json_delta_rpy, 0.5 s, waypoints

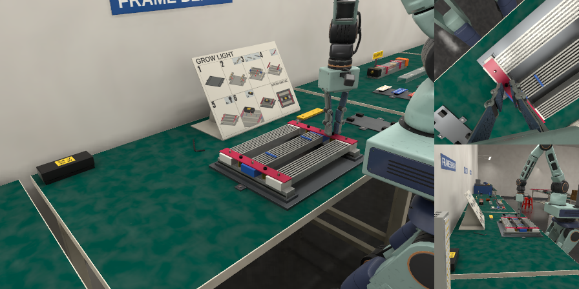R 331 -91 882, -1 1 -100, 40 92 1, 18. Base. Camera -203 784 1302, 71 -56 -43, -64 -77 -5

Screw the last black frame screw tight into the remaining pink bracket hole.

{"arm": {"position": {"x": 0.6, "y": 0.2, "z": -0.1}, "rotation": {"roll": -0.3, "pitch": -0.8, "yaw": 68.1}}, "base": {"forward": -0.2, "left": 0.1, "turn_left": 0.0}}
